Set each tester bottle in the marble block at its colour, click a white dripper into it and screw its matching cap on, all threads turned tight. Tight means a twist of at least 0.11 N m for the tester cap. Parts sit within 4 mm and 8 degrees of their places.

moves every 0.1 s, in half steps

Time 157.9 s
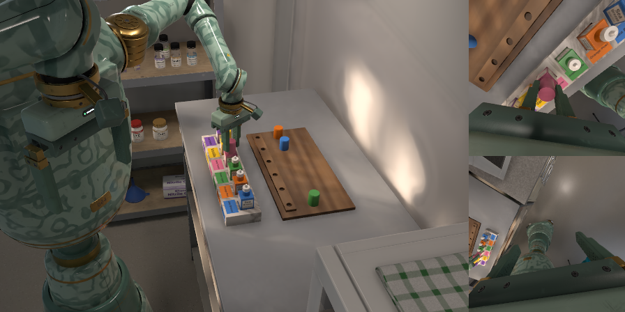C536 R453600368500600500447500415110e387564347 L498699533500600500421500439030e465605584

L497500501500614500500
L497500501500614500500
L500500500500614500500e499504502
L499500502500616500500
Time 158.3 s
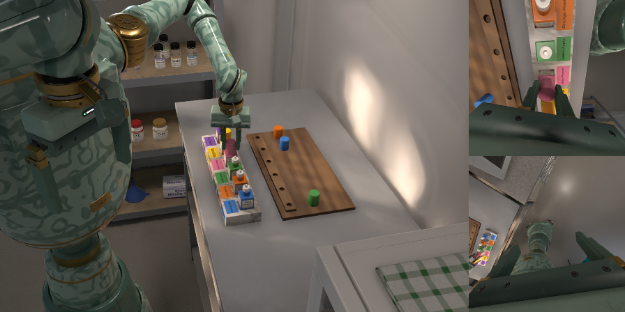C536 R453599368500600500447500415110e387564347 L498699533500600500402500517030e465605584

L499500502500616500500
L499500502501614498500
L499500502501614498500e500502500
L499500502500614500500
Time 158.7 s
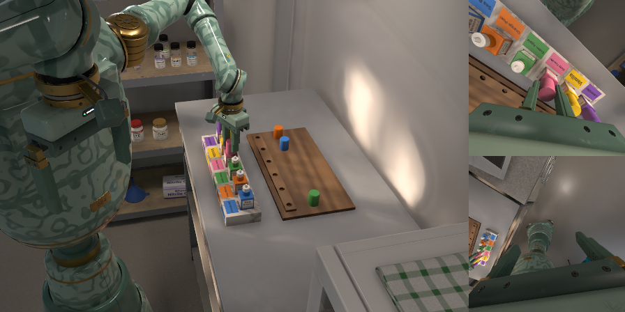C536 R453599368500600500447500415110e387564347 L498699533500600500447500585030e465605584

L500500500500614500500
L500500500498614499500
L500500500498614499500e496502503
L500500500499614497500
